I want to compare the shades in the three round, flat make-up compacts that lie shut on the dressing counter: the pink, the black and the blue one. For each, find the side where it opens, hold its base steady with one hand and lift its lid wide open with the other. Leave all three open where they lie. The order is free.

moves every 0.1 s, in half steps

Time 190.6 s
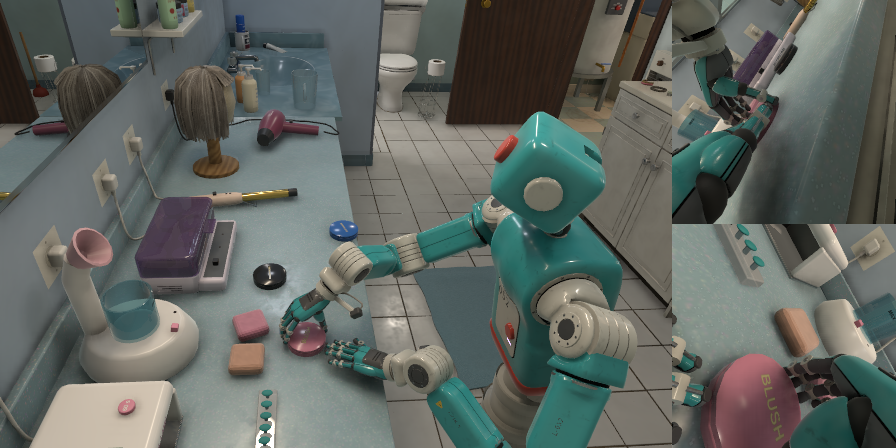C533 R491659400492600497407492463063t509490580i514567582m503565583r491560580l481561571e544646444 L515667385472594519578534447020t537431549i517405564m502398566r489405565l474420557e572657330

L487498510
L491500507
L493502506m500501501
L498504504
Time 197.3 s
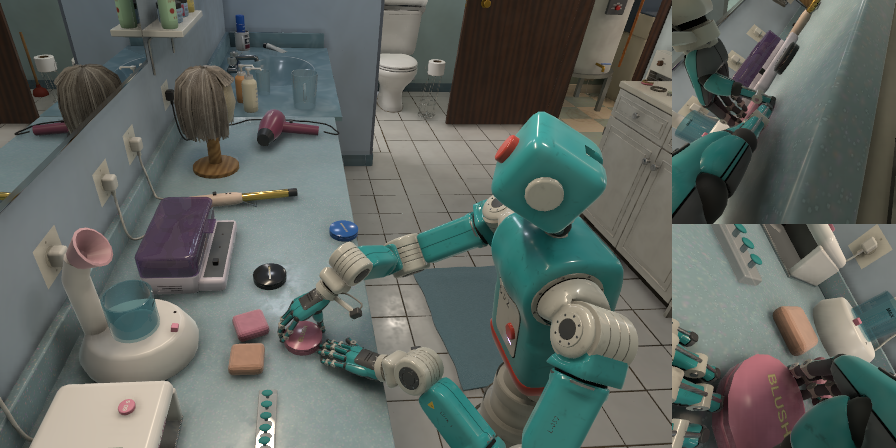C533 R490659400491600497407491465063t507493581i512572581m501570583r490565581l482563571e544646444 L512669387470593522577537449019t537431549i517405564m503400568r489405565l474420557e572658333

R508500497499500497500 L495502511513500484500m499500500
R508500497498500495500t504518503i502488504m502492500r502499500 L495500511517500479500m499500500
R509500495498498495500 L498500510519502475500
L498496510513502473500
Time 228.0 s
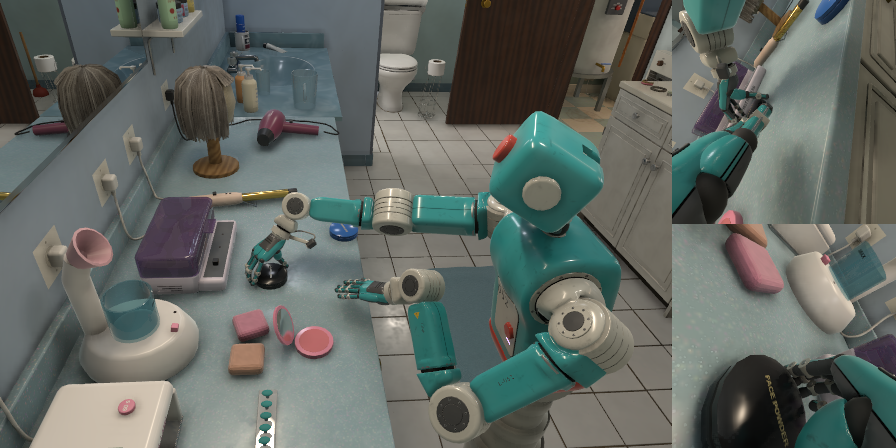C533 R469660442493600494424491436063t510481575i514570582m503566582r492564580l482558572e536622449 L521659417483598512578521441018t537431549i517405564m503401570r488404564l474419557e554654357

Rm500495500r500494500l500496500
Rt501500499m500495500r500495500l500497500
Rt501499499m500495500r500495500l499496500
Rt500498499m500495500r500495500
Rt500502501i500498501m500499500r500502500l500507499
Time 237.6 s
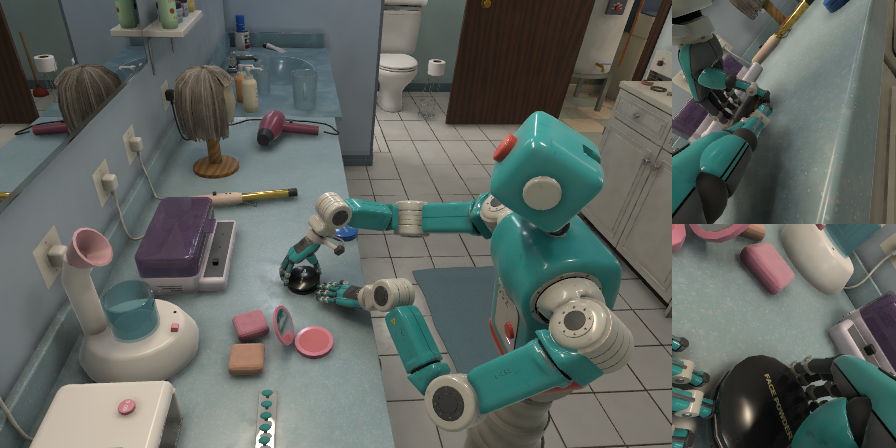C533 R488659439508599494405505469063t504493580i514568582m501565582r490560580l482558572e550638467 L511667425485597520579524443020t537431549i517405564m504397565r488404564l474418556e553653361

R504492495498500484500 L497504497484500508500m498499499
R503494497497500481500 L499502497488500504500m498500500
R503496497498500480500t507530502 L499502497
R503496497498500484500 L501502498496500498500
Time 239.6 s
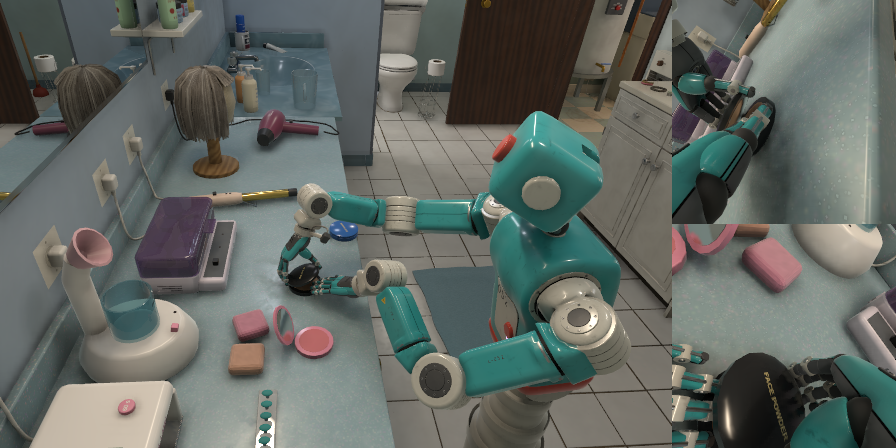C533 R488656439532594489409528468063t507491580i514566582m502563583r491557581l482558572e543633461 L509664426490599508579513441020t537431549i517405564m503398566r488404564l474418555e548646364

R501496498498500488500 L503508497
R503496499499500493500
L503504499i501500500
Lr500501501
hold
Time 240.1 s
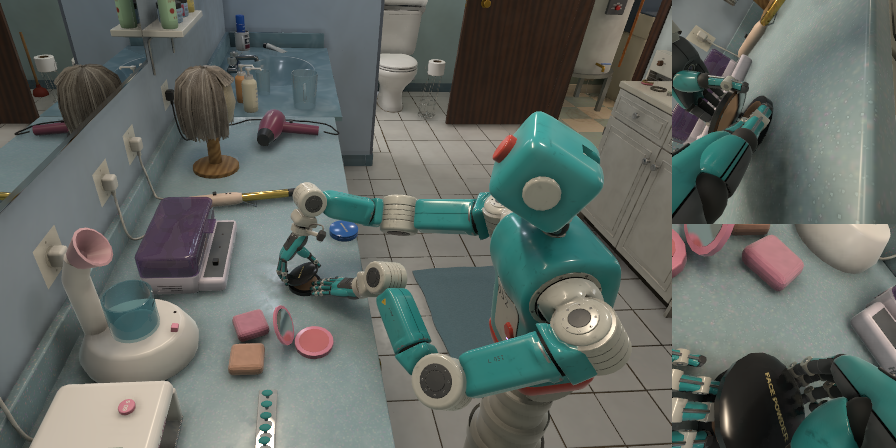C533 R488656439537592488411531468063t506491580i514566582m502564583r491557581l482558572e541631459 L509665426489599508579513441021t537431549i518404563m503397565r488403563l474418555e548647364

Lm500503503
Rt499515503i499488502m501490500r501498500 Lm500503504
Rt500501500i500500501m500500501r500500501 Lr500502502
Rt500498499i500502500m500502500r500502500l500502500 Lm501504505
Rt500496498i500502500m500504500r500504500l500503499 Li500501501
Rt500493496i500507495m500513494r500514497l500511495 Lm501504505r500502502
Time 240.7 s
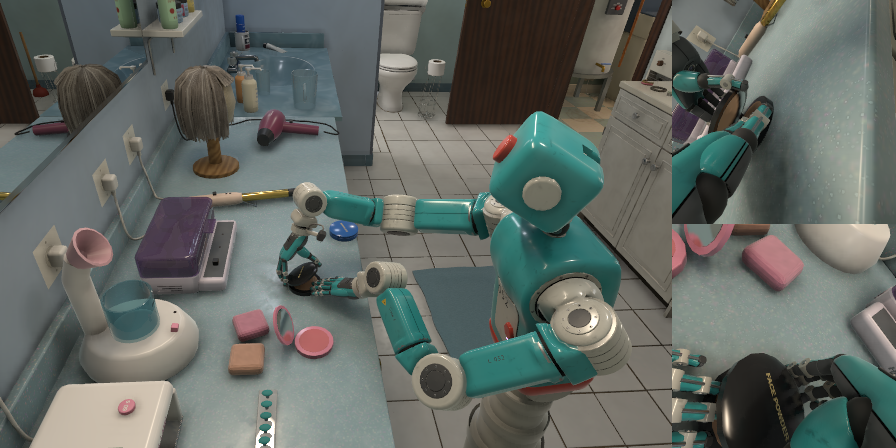C533 R488656439537592488411531468063t506488579i514570582m502567583r491560581l481560572e541631459 L509665426489599508579513441020t537431549i518405563m503397565r488404563l474418555e548647364

Rt502490493i500511492m500514493r501521493l500515491 Li500502501m500505506
Rt501495497i500509494m501509495r501516494l500514491 Li500502502r500502503
R503498497t506499500i500504498
Rt504501502 Li500502502m500506506
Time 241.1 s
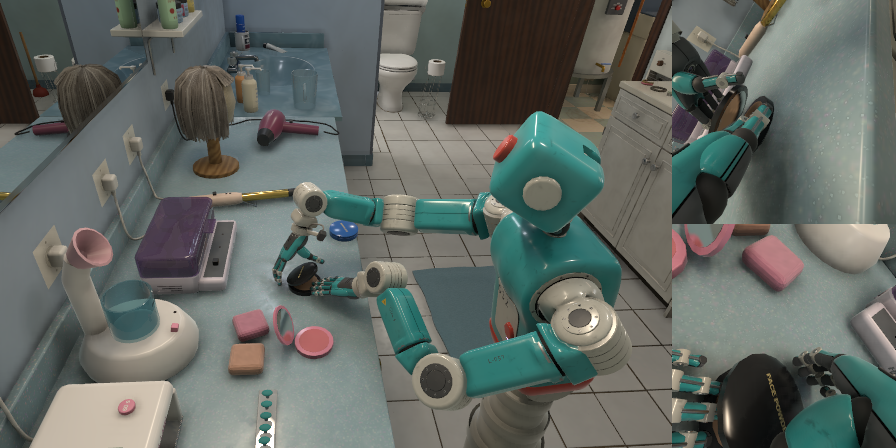C533 R488656439537592488411531468063t508481575i514580575m502579577r491580575l482573564e541631459 L509665426489599508579514441020t537431549i518405564m503397566r488404564l474418555e548647364

Rt502501501i500499501
Rt500501500 Li500501501r500503503
Rt498500499l499503498 Lm500506506
Rt499500500
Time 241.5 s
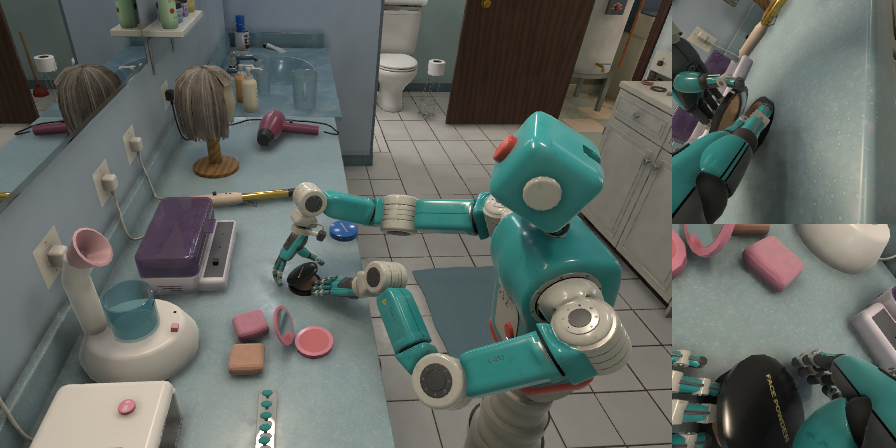C533 R488656439537592488411531468063t510482576i514579576m503579577r492580575l482575563e541631459 L509665426489599508579514441019t537431549i518406564m503398566r488405565l474418555e548647364

Lr500502501
R505498498500494506500t501500500l500501499 Lm501506507
R509494495498484516500l500501499
R510492491495478524500 Lr500500501
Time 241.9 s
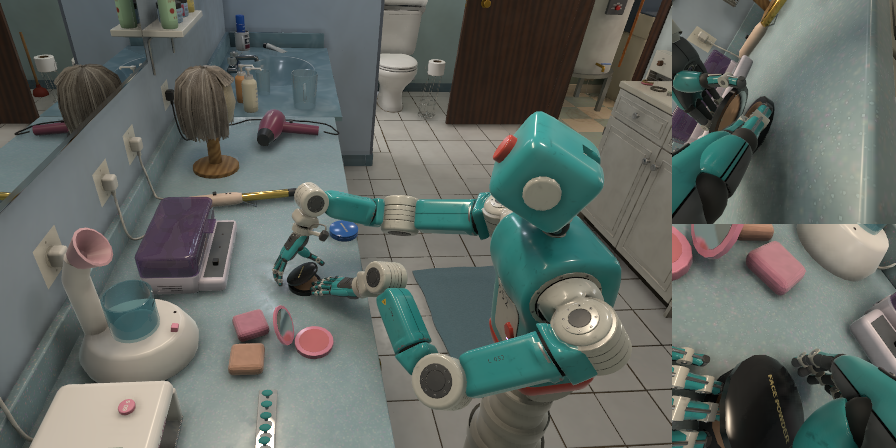C533 R488656438532594489411527463063t510483576i514579576m503579577r492580575l481577562e542632460 L509665426489599508579514441019t537431549i518406564m503398566r488405564l474418555e548647364

R511494489495476528500
R511494489495474528500 Lm500507507r500501502
R511494489495474528500
R508494490495478533500 Lr500501501
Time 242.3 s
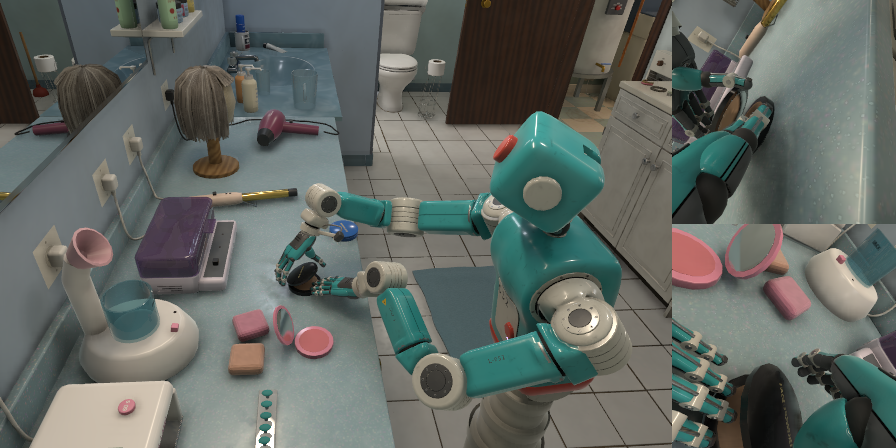C533 R489655437515598490416507447063t510483576i514579576m503579577r492580575l482577561e546636464 L509665426489599508579514441019t537431549i518406564m503398566r488404564l474418555e548647364

R508492490496486535500 Li500501502m500507508
R508492490498492538500 Lm500508508
R508492490499496540500 Lm500507507
R506492490497496540500 Li500501501r501502501
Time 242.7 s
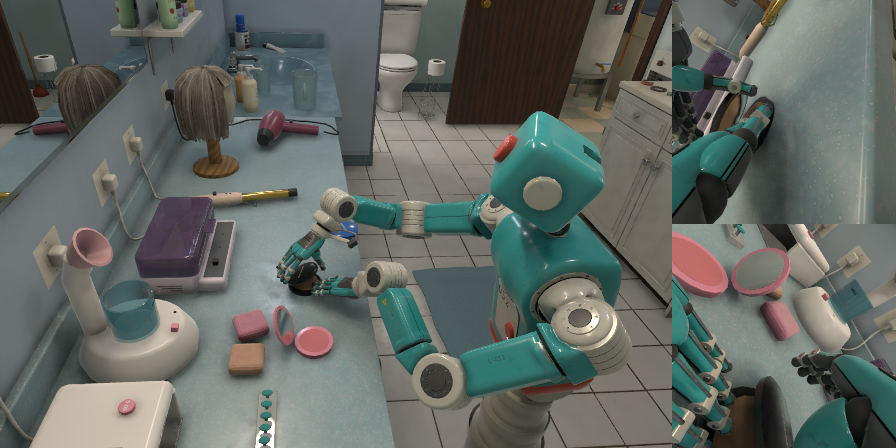C533 R489653435488599489421484440063t510483576i514579576m503579577r492580575l482577561e553640469 L509665426489599508579514441019t537431549i518406565m503398566r488404564l474418555e548647364

R506492490498496538500 Lm501508508
R505490489499496539500
R501490487501494539500 Lr500500501
R495482485505492536500 Lr500499500
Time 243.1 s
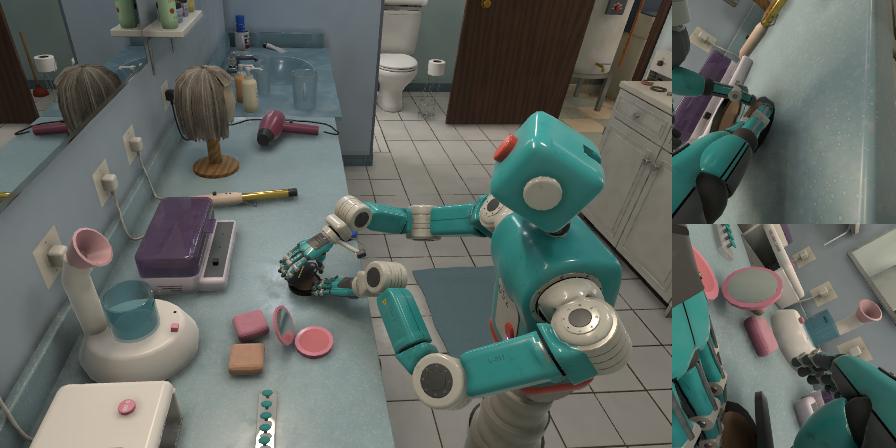C533 R489651433461591488431463438063t510482576i514579576m503579577r492580575l482577561e558644471 L509665426489599508579514441019t537431549i518406564m503398566r489405564l474418555e548647364

R487472484509488532500 Lr500501501
R473466487511484522500 Lm500509508
R461466490512482507500t499500500 Lm500509509
R450470495515482495500
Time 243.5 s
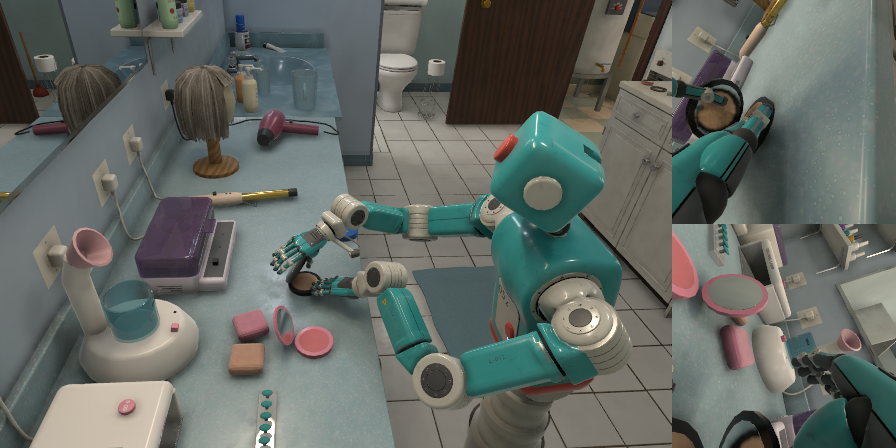C533 R483645431449585489444458428063t510482576i514579576m503579577r492580575l482577561e554642469 L509665426489599508579514441019t537431549i518406564m503398567r489405564l474418555e548647364

R444480499516480487500 Li499500500
R444492501515478485500 Lr499500501
R448502500512476486500
R466506499508480490500 Lr499501502
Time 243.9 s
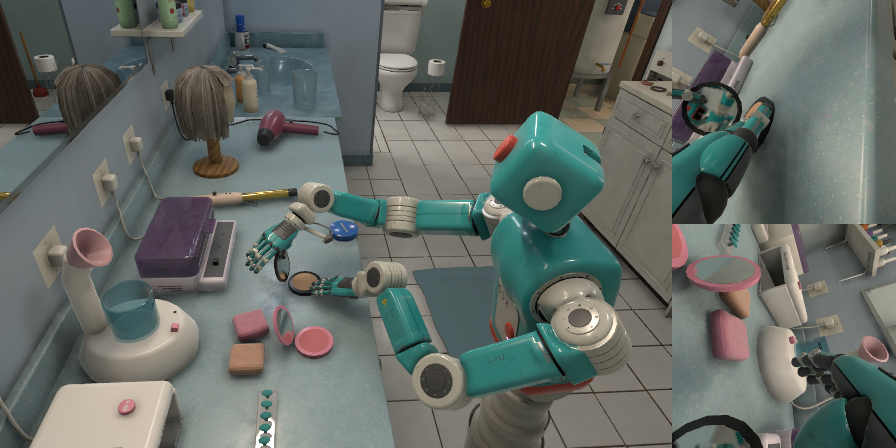C533 R471643431459591491453471417063t510482576i514579576m503579577r492580575l482577561e541632459 L509665426489599508579514441019t537431549i517406564m503398567r488404564l474418555e548647364

R487504499504490495500 Li501500500m500510509r500501501
Lr500501502
Lr500501501
Rt496501500
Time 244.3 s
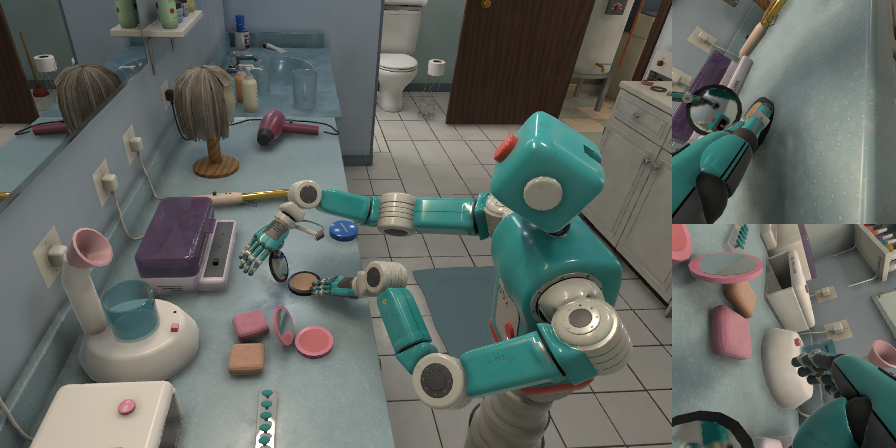C533 R469644431462592491457473414063t513482576i514579576m503579577r492580575l482577561e539628455 L509665426489599508579514441019t537431549i518405564m503398566r488404565l474418555e548647365

R506500500t495499499i500502499m500502499r500502498l499502498 Lm501510510r500501500
R525492502508500507500t494499498 L503502497i499500500
R550486505515496515500m500502499r500501499 L503498497r500501501
R568496508521492517500t499500499m500501499 L503490497r500502502
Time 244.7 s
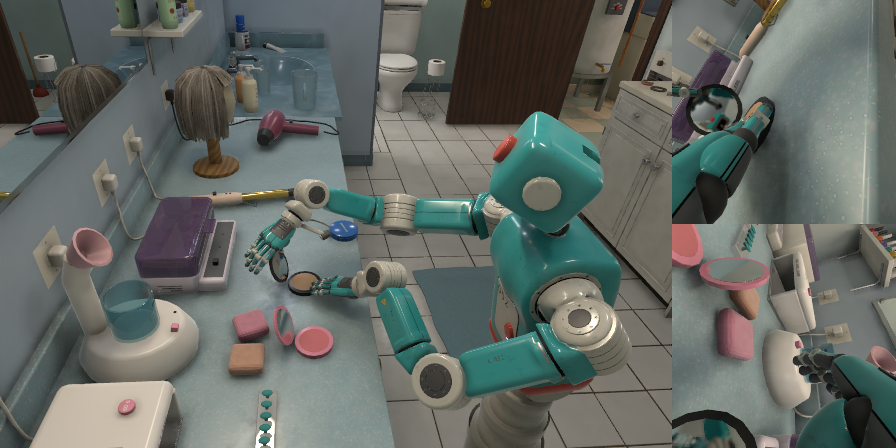C533 R473642432457590496459476412063t508480574i514581575m503581576r491582573l481578560e542631461 L509665426489599508579514441019t537431549i518405564m503399567r488405564l474418555e548646365

R575512513526488517500t502500500 L508480497m500510509r500499500
R576522514527484518500t502500501l500501499 L525472491500500500500m500509508r500499499
R572526514526484517500 L546470488501500503500m500507505
R556534510523488514500 L571480490502498505500m500496497
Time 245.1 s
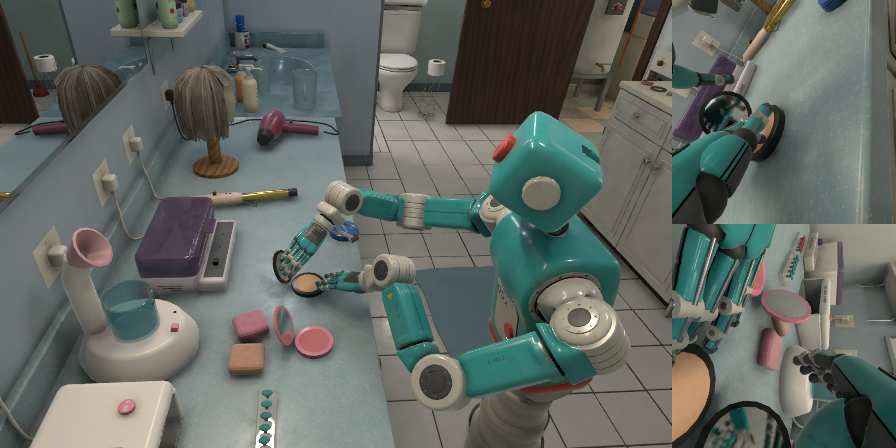C533 R488646435447584507470489405063t510481575i514581575m503582576r491582573l481578560e554637473 L513660425488599508579514441014t537431549i517405564m503409577r488405565l474418555e547646363

R536542508515492511500 L590490498505498509500m500493494
R513548505509494506500 L584496500506498507500m500493494
R497544503 L567498499506498507500m500495495
R494528500 L538498498m500496496
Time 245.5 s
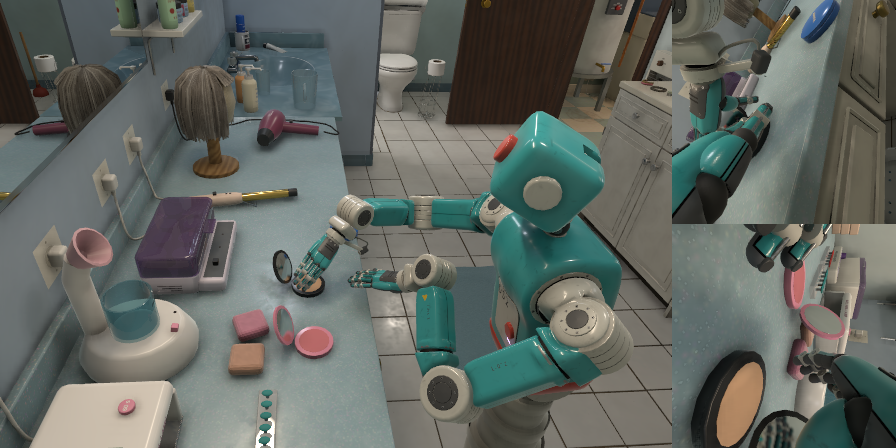C533 R491655437442581511474495403063t510481575i514581575m503582576r491582573l481579560e559639475 L529658424483598512579521443018t537431549i517405564m503401570r488405564l474418555e551652362

hold
R503500499 L504500500
hold
L503498499m500500499
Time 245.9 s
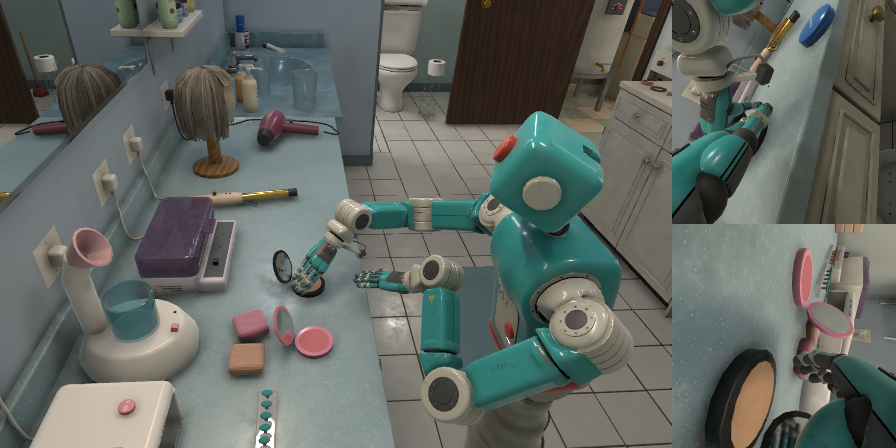C533 R491657437442581511474495403063t510481575i514581575m503582576r491582573l481579560e559640475 L531659425482598512579521443019t537431549i517405564m503399567r488405564l474418555e552652362

R503502497t500504503i500493504m500495503r500495503l501496504
R505512493t500505503e500500500 Lm499500500
R507516494i500493504m500495503r500495503l500495504
R506512496i500495503m500496503r500496503l500496503
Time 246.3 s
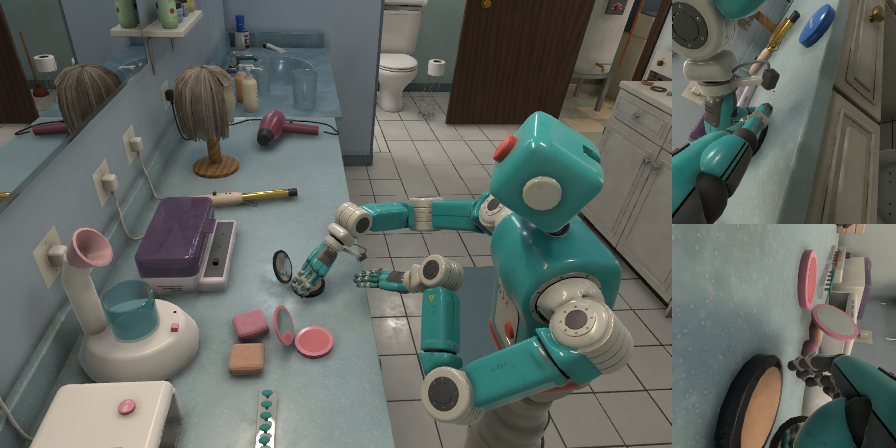C533 R491659436442581511475495403063t510485578i514574579m503577578r492577576l482574564e560640475 L531658424483598512579521443019t537431549i517405564m503399567r488405564l474418555e552652362

R505508498t500502501i500495503m500496503r500496503l500494505
R503504497i500495503m500495503r500495503l500496503
Rt500503501i500495501m500494502r500494502l500495503
Rt500503502i500496501m500494501r500494501l500496502
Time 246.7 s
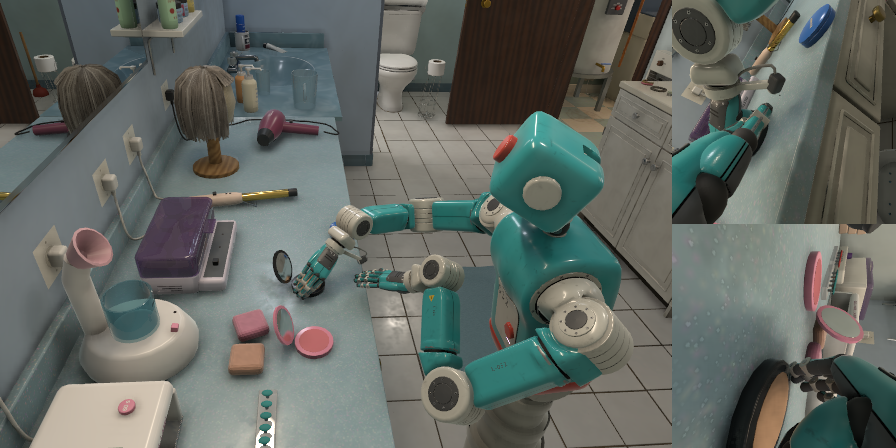C533 R491660436442581511474495403063t510487579i514568582m503571582r492571580l482568568e560640475 L531658425483598512579521443019t537431549i517405564m502399568r488405564l474418555e552652362

Rt500505503i500494501m500495501
Rt501505502i500494500m500494500r500494500l500499500
Rt501500500i500499500m500495500r500494500l500501500
Rt501501500i500499500m499500500r500494500l500501500
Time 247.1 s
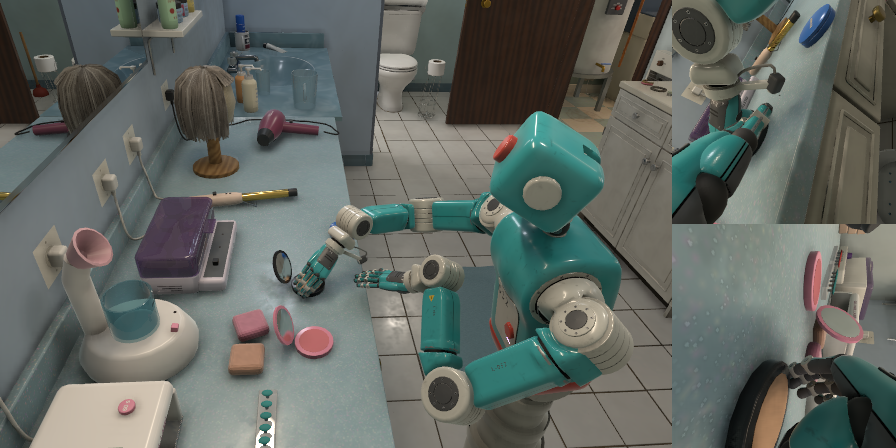C533 R491660436442581511474495403063t510489580i514565582m503565582r492564580l482566569e560640475 L531658424483598512579521443019t537431549i517405564m502399568r488405564l474418555e552652362

R488498502500494500500t500510503i500496501m500500501l500495502
R464498509500484500500t500516504i500492501m500497500
R444498516500474500500t500520504i500489502m500495500l500496502
R432500520502468501500i499487502
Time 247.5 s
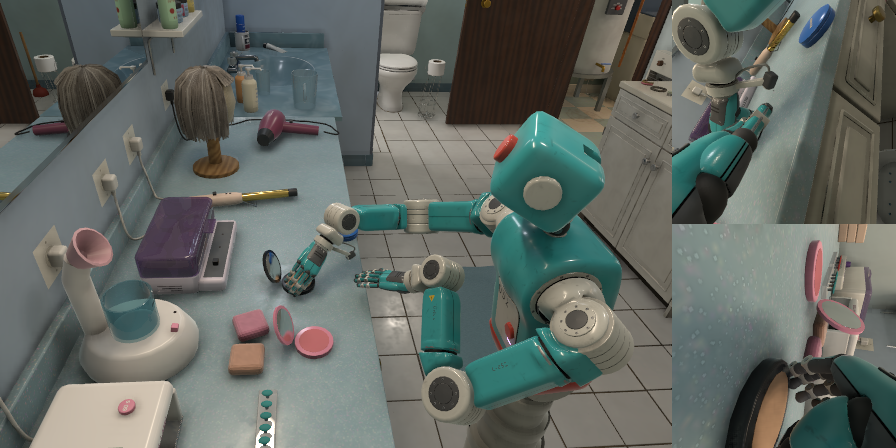C533 R484660438442581505484495401063t509492581i514566582m502566583r492560580l482561571e555640471 L531658425482598512579521443019t537431549i517405564m502399568r488405564l474418555e552652362

R435500517502468501500t501516503m500494500
R450500512500474500500m501493500
R461500510500482500500i500487501
R478500506502486501500
